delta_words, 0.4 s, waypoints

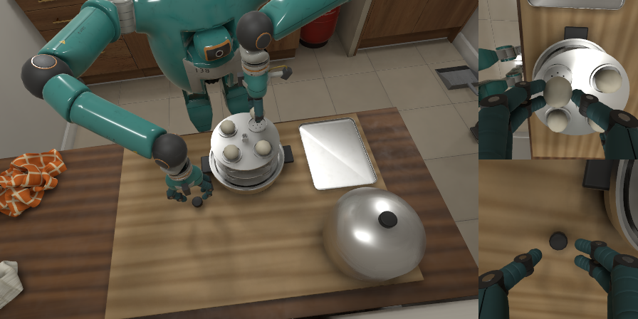R -178 723 308, 0 100 0, 96 0 27, 41, tips 0 -30 146, 12 29 147, -12 28 147. L 6 585 485, 0 100 0, 9 -1 -100, 30, tips 0 24 145, 12 -23 147, -12 -22 146. Base. Camera 805, -6 86 50, 100 7 0

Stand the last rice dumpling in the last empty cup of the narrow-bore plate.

R right 0t500500500i500500500m500500500 L down 26 close 15t500497499i500503498m500502500
